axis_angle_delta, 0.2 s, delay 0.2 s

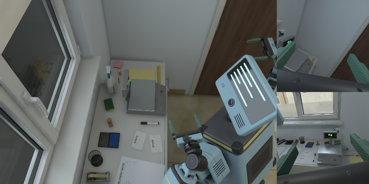R 294 -349 1375, 59 80 -7, 80 -57 17, 110. L 253 269 1353, 85 -53 -6, -51 -84 19, 110. Camera 17 747 2316, 43 -36 -83, -65 -76 0

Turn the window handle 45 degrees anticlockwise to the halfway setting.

right position: -0.1 0.0 3.6; rotation: 0.72 -0.69 -0.01 0.6
left position: -0.2 0.0 3.6
